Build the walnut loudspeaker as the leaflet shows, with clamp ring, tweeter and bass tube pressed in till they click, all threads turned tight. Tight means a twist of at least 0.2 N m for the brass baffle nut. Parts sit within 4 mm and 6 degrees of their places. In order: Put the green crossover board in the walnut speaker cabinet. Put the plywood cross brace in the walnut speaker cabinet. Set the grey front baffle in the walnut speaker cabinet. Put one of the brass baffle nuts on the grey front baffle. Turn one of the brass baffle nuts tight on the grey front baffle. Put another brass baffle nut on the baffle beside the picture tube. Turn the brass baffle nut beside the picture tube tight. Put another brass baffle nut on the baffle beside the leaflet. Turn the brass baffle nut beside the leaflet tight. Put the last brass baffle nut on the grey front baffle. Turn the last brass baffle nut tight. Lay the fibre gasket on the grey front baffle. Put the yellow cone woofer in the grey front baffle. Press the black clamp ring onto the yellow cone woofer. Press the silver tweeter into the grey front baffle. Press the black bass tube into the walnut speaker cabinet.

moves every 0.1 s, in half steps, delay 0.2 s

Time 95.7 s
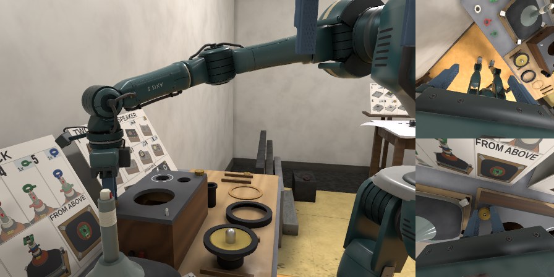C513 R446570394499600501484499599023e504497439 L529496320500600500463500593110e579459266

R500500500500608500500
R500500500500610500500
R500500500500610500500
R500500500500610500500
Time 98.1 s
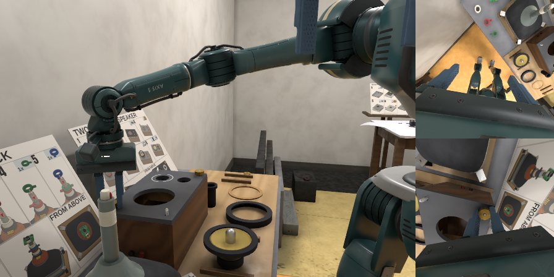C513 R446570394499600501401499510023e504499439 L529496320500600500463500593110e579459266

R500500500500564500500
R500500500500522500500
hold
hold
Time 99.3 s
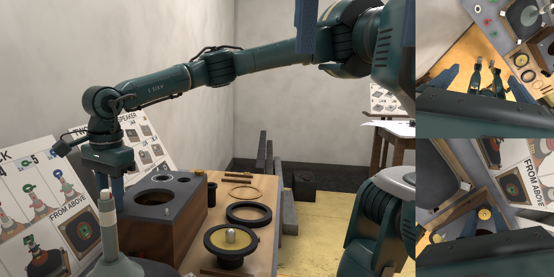C513 R446570394499600501410499543033e504499439 L529496320500600500463500593110e579459266

R500500500500386500500
R500500500500386500500
R500500500501386502500
R500500500501384502500
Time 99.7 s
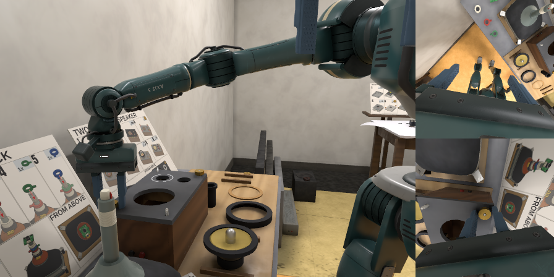C513 R446570394499600501404500471033e504499439 L529496320500600500463500593110e579459266

R500500500500386500500
R500500500502386499500
R500500500500386500500
R500500500500384500500
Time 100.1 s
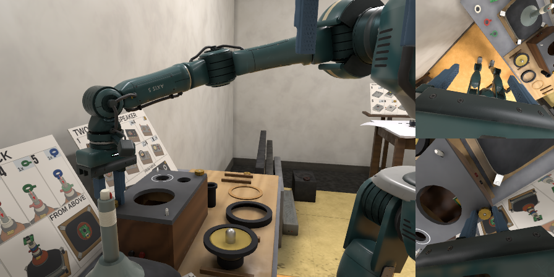C513 R446570394499600501461500408033e504498439 L529496320500600500463500593110e579459266

R500500500501386502500
R500500500501386502500
R500500500500386500500
R500500500500386500500
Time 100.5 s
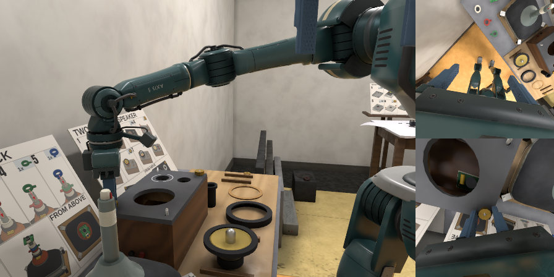C513 R446570394499600501546501411033e504498439 L529496320500600500463500593110e579459266

R500500500500384500500
R500500500502386499500
R500500500500394500467
R500500500500434500500
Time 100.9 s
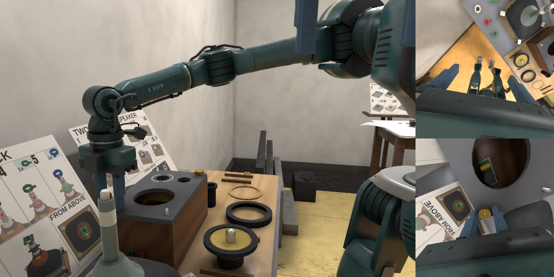C513 R446570394499600501599501489033e504498439 L529496320500600500463500593110e579459266

R500500500500478500500
hold
R500500500500508500500
R500500500500548500500
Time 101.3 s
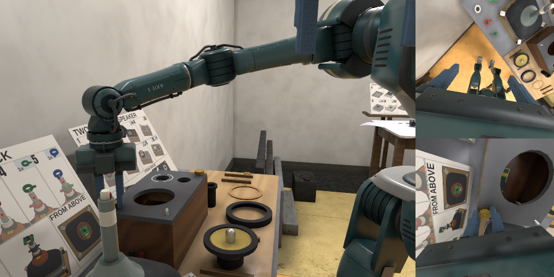C513 R446570394499600501598500518023e504498439 L529496320500600500463500593110e579459266

R500500500500588500500
R500500500500606500500
R500500500500610500500e500494500
R500500500500610500500
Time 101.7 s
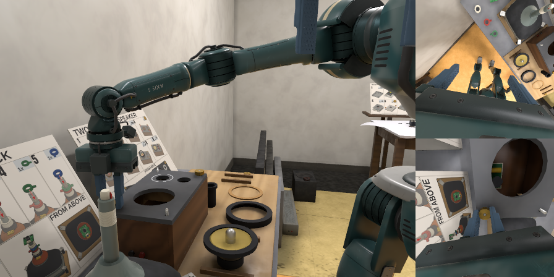C513 R446570394499600501596501473023e504498439 L529496320500600500463500593110e579459266

R500500500498610501500
R500500500498612501500
R500500500500610500500
R498500501500610500500
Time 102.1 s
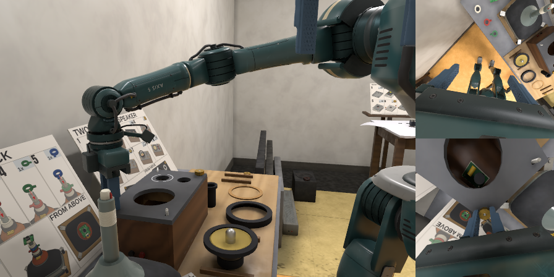C513 R446570394499600501534501406023e504498439 L529496320500600500463500593110e579459266

R498500501500610500500
R498500501498610501500
R498500501498608501500
R498500501498594501500
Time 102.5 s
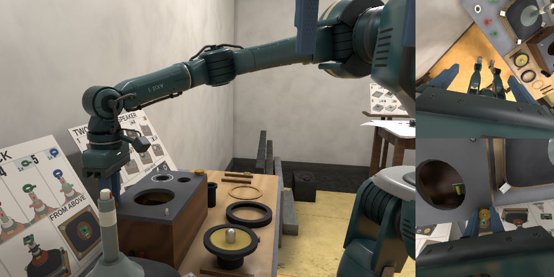C513 R446570394499600501463501407023e504498439 L530496320500600500463500593110e579459266

R498500501498574501500
R498500501498558501500
R498500501500542500500
R498500501500522500500
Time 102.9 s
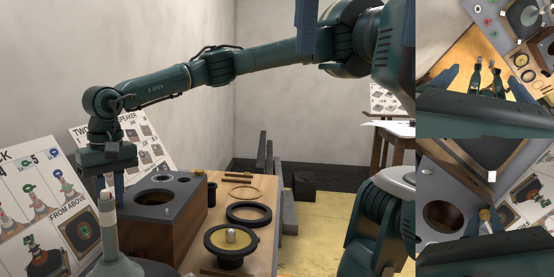C513 R446570394499600501414500448023e504499439 L529496320500600500463500593110e579459266

R498500501500508500500
hold
hold
R500500500500502500511
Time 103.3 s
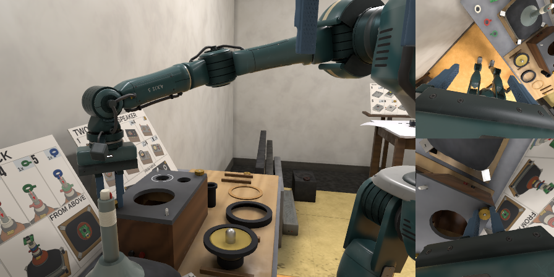C513 R446570394499600501408500460023e504499439 L530496320500600500463500593110e579459266

hold
hold
R500500500
hold
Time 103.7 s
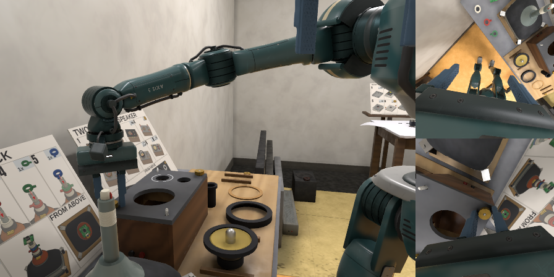C513 R446570394499600501408500461034e504499439 L529496320500600500463500593110e579459266

hold
R502474504500498500500
R508450512500494500506
R527444538500480500500
R546452566500464500500
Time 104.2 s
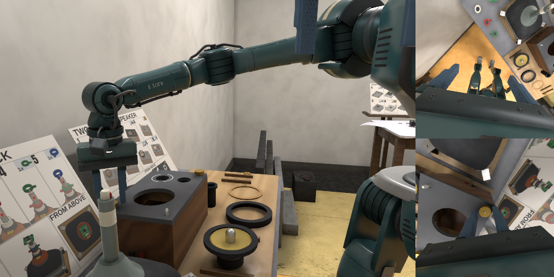C513 R447565395499600501409500459035e504496442 L529496320500600500463500593110e579459266

R557468584499454498500
R561482588499452498500
R564494589499450498500
R565500591501450497500
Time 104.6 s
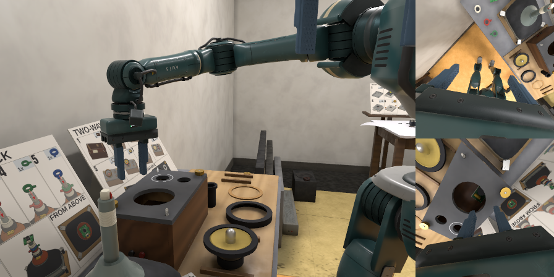C513 R458557411499600501425499434040e510492465 L529496321500600500463500593110e579459266

R563504592502450499500
R562508590500450500500
R564510589499450498500
R562512590501450497500
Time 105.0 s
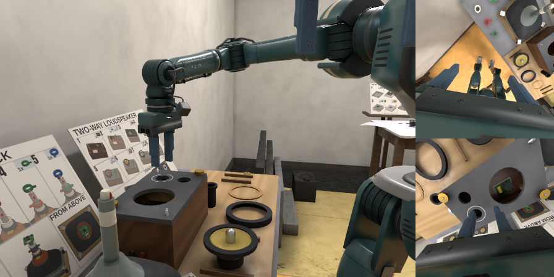C513 R472557431498600501456500410040e523490485 L529496320500600500463500593110e579459266

R561512588499452498500
R561516588499452498500
R561518588500452500500
R560518586500452500500
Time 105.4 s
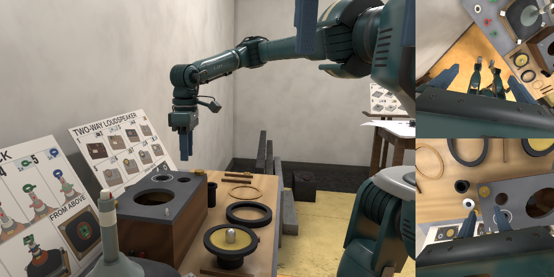C513 R486560451499600500492500400040e541486499 L529496320500600500463500593110e579459266

R558520587500452500500
R558522587500452500500e579480530
R558522585500452500500e578482522
R558524585500452500500e575480517
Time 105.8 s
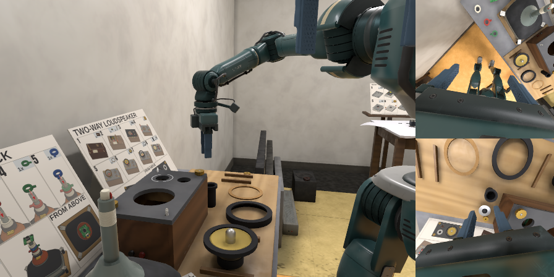C513 R501565473499600500533501405040e559481507 L529496320500600500463500593110e579459266

R560528586500452500500
R558530585500452500500
R558532585500454500500
R556534586500454500500e550486502
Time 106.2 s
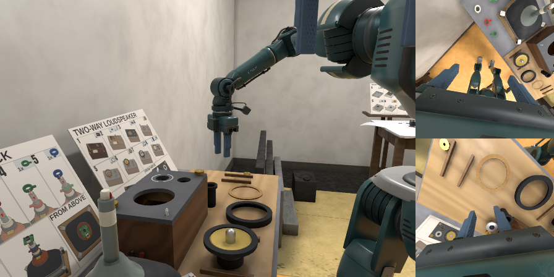C513 R513570489500600500561500421040e574476510 L530496320500600500463500593110e579459266

R555536584501454502500
R554540583501454502500
R554546578500456500500
R550552575500458500500
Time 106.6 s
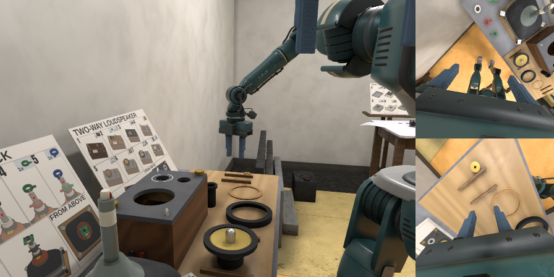C513 R526578508500600500584500446040e582474510 L530496320500600500463500593110e579459266

R542554562501466502500e501520502
R530552548501474502500e495528503
R515540526500484500500
R507530510
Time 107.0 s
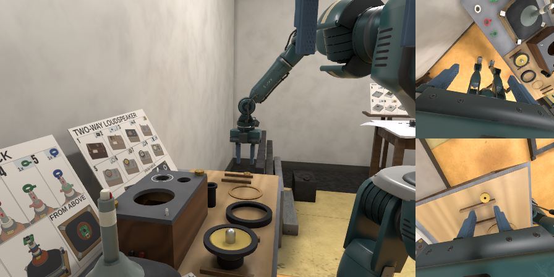C513 R535590521500600500595500470040e583478510 L530496320500600500463500593110e579459266

R504516503500498500500
hold
hold
hold
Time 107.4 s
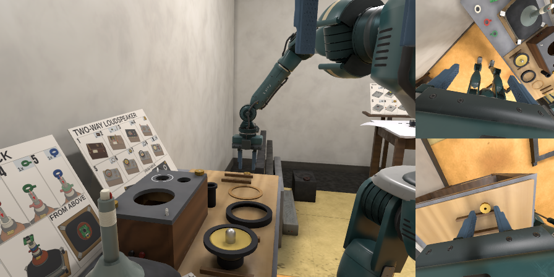C513 R537594523500600500596500473040e580480510 L530496320500600500463500593110e579459266

hold
R500512500
R503524501
R501526502
R500520500
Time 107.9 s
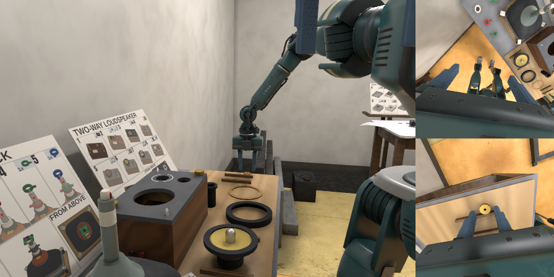C513 R537597523500600500596500473040e579481510 L530496320500600500463500593110e579459266

R500516500
R501512502
R500506500
hold
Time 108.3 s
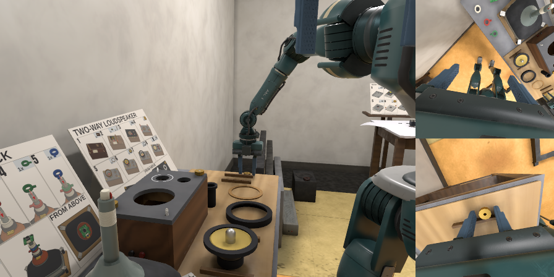C513 R537601523500600500596500473040e576483510 L529496320500600500463500593110e579459266

hold
R500500500502500499460
hold
R500500500500500500500
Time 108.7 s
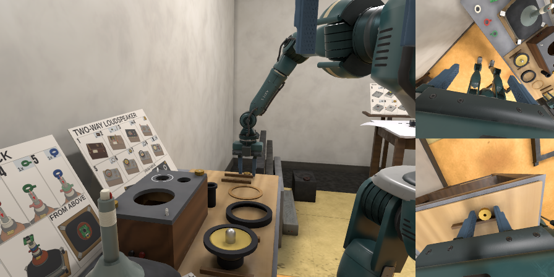C513 R537601523500600500596500473030e575483510 L529496320500600500463500593110e579459266

R500500500
hold
hold
R498484496500498500500
R492466493500494500500
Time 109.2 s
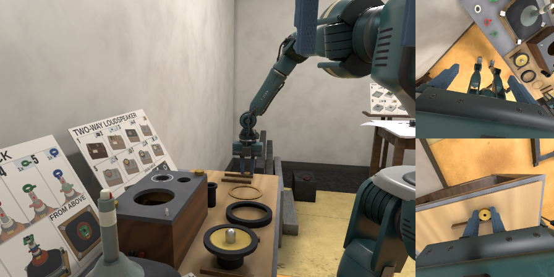C513 R537601523500600500596500473025e575483510 L529496320500600500463500593110e579459266

R472456471498480501500e518484500
R451454450500466500500e506486499
R440456441500456500500e488492499
R435460436500452500500e479500499
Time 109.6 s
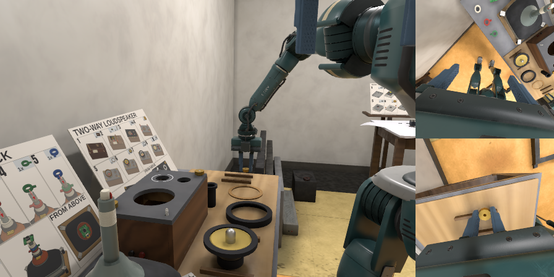C513 R531592517500600500599500488025e578479510 L530496320500600500463500593110e579459266

R433462432500452500500
R433462432500452500500
R433464432500452500500
R432466433500452500500
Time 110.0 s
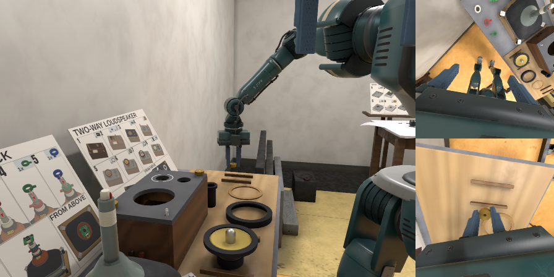C513 R518584505500600500598500519025e572479510 L529496320500600500463500593110e579458266

R431466432501450502500
R432466433501450502500
R432466433500452500500
R432466433500452500500
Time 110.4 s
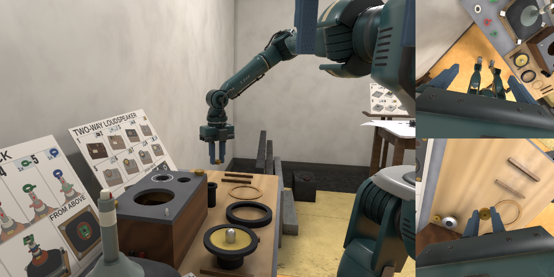C513 R500576488500600501581500558025e561481508 L529496320500600500463500593110e579459266

R431468432500450500500
R431468432500450500500
R429468432501452502500
R430468434501452502500
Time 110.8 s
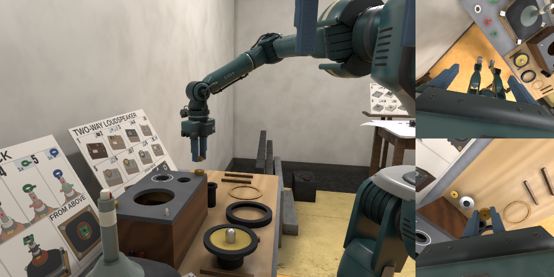C513 R487569475500600501558499582025e547485503 L529496320500600500463500593110e579459266

R432468433501452502500
R434470434500452500500e432502453
R441474444500458500500e442496455
R450478453501466502500
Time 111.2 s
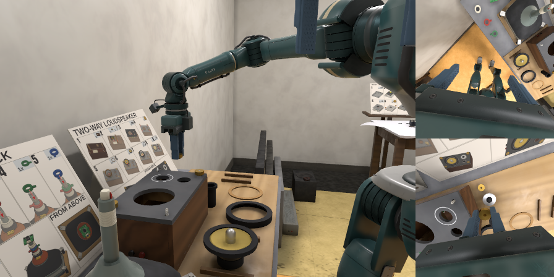C513 R471562460499600501524499597025e532487494 L529496320500600500463500593110e579459266

R467484469501476502500
R480490481500486500500
R491496491500494500500
hold
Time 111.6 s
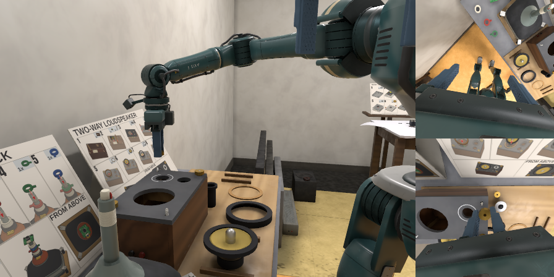C513 R461558451500600501500499600025e525486487 L529496320500600500463500593110e579459266

hold
hold
R500500500
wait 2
R500512500500476500500
R500524500500454500500
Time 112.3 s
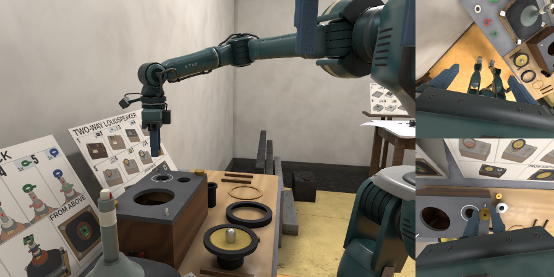C513 R461558450499600501500499600025e525486487 L529496320500600500463500593110e579459266

R500534500499454498500
R500536500500466500500
R500532500500482500500
R500524500
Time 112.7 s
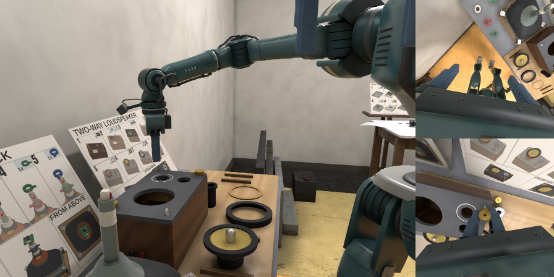C513 R461564450500600501471499596025e524488486 L529496320500600500463500593110e579459266

R500518500
R500516500
hold
R500504500
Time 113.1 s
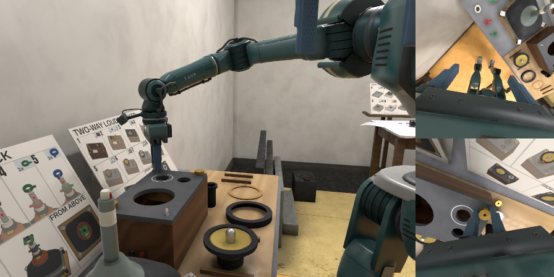C513 R461569450500600501466499594025e523490485 L529496320500600500463500593110e579459266

hold
hold
R498502501500550500500
R498502501500600500500
R498502501500616500500e500496500
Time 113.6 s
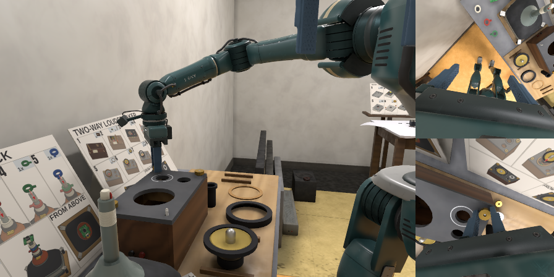C513 R461569450500600501481499598025e523490485 L530496320500600500463500593110e579459266

R498502501500618500500
R500502500500618500500
R500502500500618500500
R500502500500618500500
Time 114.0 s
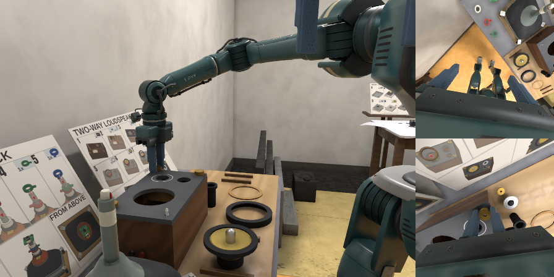C513 R461569451500600501572499569025e523490485 L530496320500600500463500593110e579459266

R500502500500618500500
R500502500500618500500e497496499
R500502500500618500500
R500502500500620500500
